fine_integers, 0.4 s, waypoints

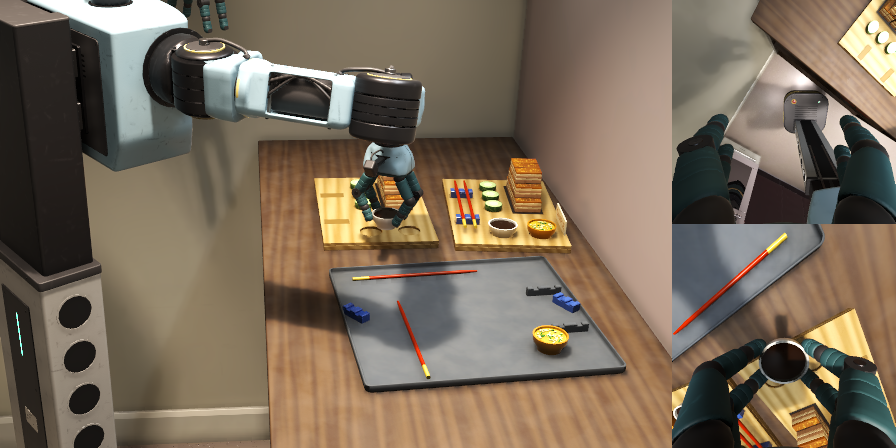R 413 -272 75, 0 -1 -100, -42 91 0, 35, tips 19 -26 130, 19 26 131, -19 25 131, -19 -25 131. L 349 218 335, 0 0 -100, 0 -100 0, 112, tips 19 66 131, 19 -66 131, -19 -66 131, -19 66 131. Base. Camera -676 -1403 789, 59 69 -43, 76 -65 2
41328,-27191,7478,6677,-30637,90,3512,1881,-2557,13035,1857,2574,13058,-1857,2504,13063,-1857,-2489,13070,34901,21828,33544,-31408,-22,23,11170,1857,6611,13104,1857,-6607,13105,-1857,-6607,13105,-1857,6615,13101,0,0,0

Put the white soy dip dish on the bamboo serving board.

42849,-21788,6669,6590,-30699,-53,2145,1867,-1919,12874,1857,1504,12768,-1857,1538,12874,-1857,-1448,12787,34889,21880,33534,-31421,-22,13,11170,1857,6611,13104,1857,-6607,13105,-1857,-6607,13105,-1857,6615,13101,24,-8,4
